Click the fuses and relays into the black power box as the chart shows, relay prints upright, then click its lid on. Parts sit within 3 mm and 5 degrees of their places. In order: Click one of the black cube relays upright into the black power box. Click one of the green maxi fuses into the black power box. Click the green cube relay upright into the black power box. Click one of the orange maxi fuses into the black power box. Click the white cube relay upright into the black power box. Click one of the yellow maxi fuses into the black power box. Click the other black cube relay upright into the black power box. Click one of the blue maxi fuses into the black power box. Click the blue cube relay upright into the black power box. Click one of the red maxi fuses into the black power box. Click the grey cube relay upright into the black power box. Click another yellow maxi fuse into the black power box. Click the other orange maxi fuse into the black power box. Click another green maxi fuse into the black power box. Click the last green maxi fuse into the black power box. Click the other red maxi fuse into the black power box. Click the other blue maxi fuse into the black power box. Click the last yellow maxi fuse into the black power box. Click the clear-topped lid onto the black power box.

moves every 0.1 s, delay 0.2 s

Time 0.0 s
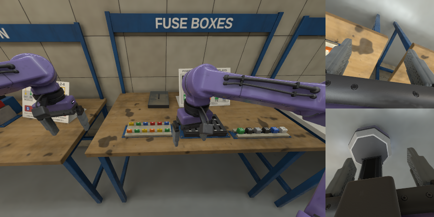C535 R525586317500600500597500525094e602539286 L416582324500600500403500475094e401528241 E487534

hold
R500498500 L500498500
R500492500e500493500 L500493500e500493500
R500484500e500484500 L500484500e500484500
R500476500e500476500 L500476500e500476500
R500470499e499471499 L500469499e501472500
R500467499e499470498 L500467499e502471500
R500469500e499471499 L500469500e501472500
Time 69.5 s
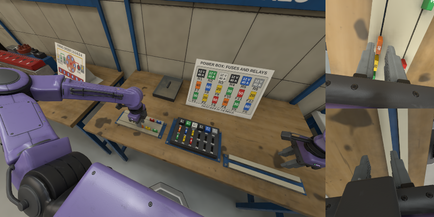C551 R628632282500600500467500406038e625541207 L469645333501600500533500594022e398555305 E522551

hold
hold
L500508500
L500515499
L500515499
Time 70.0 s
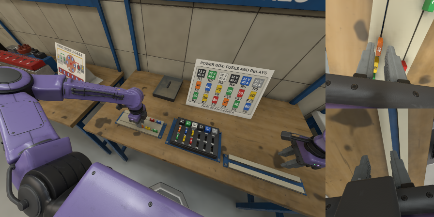C551 R628632282500600500467500406038e625541207 L469646333500600500533500594022e399554305 E522551

L500510500
hold
L500501500500500499478
hold
hold
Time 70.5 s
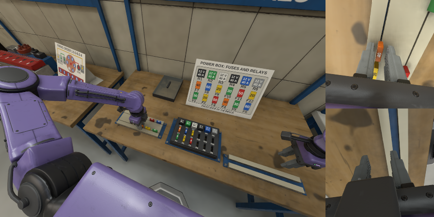C551 R628632282500600500467500406038e625541207 L469650333500600500533500594022e400555307 E522551

hold
L500499500
L500491500
L502480499500501500500e495497494
L512465495500507500500e499489495
L526456490500516501500e512480502
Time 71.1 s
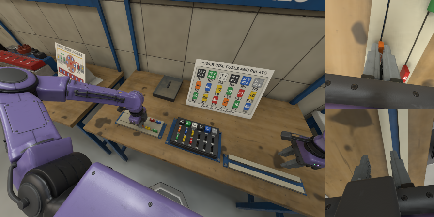C551 R628632282500600500467500406038e625541207 L469650333501600500533500594008e400555306 E522551

L546462483500527501500e533472514
L562476477500537501500e552473525
L573491473500542500500e564480530
L577498472499545499500e570488529
L578500471499545499500e572497526
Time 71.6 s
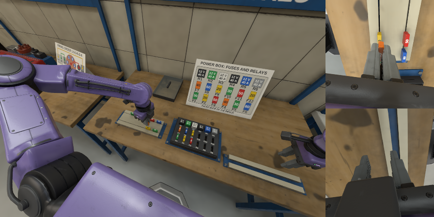C551 R628631282500600500467500406038e625541207 L482635328499600501557500582008e408547309 E522551

L577500471499546498500
L577500470499546498500
L577501471500545498500
L575501472500543499500e569516506
L570503474500541499500e564521502
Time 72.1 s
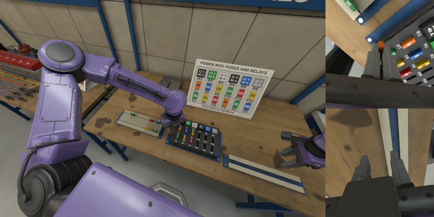C551 R628632282500600500467500406038e625541207 L515634317499600500595501530008e439544320 E522551

L559507478500535499500e553523500
L546512483500527499500
L528514490500517499500
L514514495
L504510499
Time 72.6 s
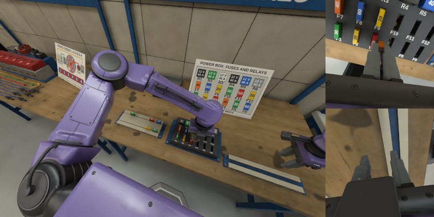C551 R628632282500600500467500406038e624541207 L542636306499600500597501474008e465552321 E522551

hold
L500502501500500499500
hold
hold
L500505500
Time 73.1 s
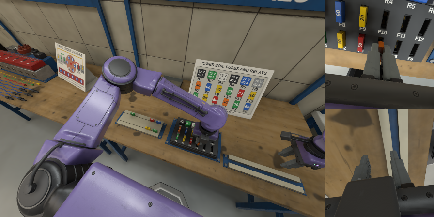C551 R628632282500600500467500406038e625541207 L546640305500600500594500467008e469555321 E522551

L500511500
L500515499
L500515500
L500515500
L500516500
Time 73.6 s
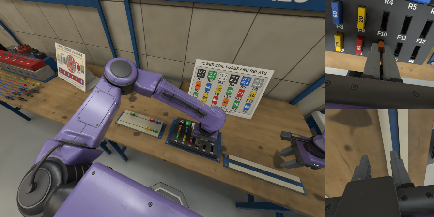C551 R628632282500600500467500406038e625541207 L546643305500600500594500467008e470557321 E522551

L500515500
L500513500
L500504500
L500500500e498502501
L500499500
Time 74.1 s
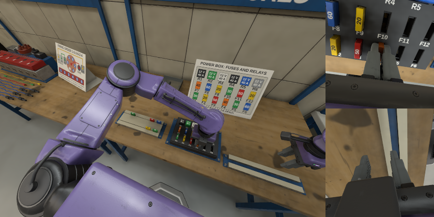C551 R628632283500600500467500406038e625541207 L546646305500600500594500467008e471558321 E522551

hold
hold
L500499500
hold
L500499500500500500514
hold
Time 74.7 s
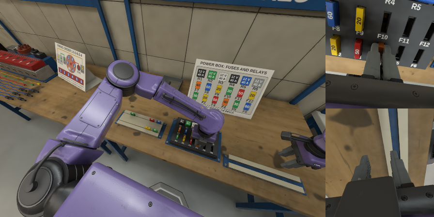C551 R628632282500600500467500406038e625541207 L546646305500600500594500467008e470558321 E522551

hold
hold
L500498500
L499491501500499500500
L495483502500496500500
L480480508500484500500
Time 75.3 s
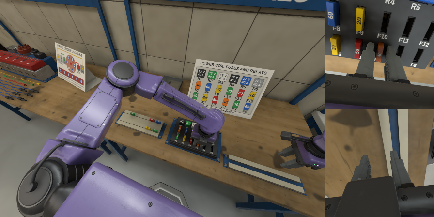C551 R628632282500600500467500406038e625541207 L546645305500600500594500467022e470558321 E522551

L463482514500470500500e464476502
L449489519500460500500e453475502
L443494521499455500500e449479501
L441498522499453500500e448481498
L442500521499453501500e449483495
